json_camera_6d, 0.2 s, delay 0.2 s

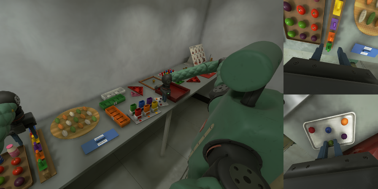R 205 51 1218, -2 85 53, -33 -51 80, 19. L -525 206 614, -2 85 53, 74 -35 57, 46. Base. Camera 1515, 2 -84 -54
{"right": {"position": [0.205, 0.051, 1.218], "rotation": [-0.945, 0.160, -0.285, -0.327, -0.510, 0.796], "gripper": 0.019}, "left": {"position": [-0.525, 0.206, 0.614], "rotation": [-0.668, -0.408, 0.622, 0.743, -0.345, 0.573], "gripper": 0.046}, "base": [0.000, 0.000, 0.000]}

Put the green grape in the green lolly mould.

{"right": {"position": [0.205, 0.051, 1.219], "rotation": [-0.945, 0.160, -0.285, -0.327, -0.509, 0.797], "gripper": 0.015}, "left": {"position": [-0.525, 0.206, 0.614], "rotation": [-0.669, -0.408, 0.622, 0.743, -0.345, 0.573], "gripper": 0.046}, "base": [0.000, 0.000, 0.000]}
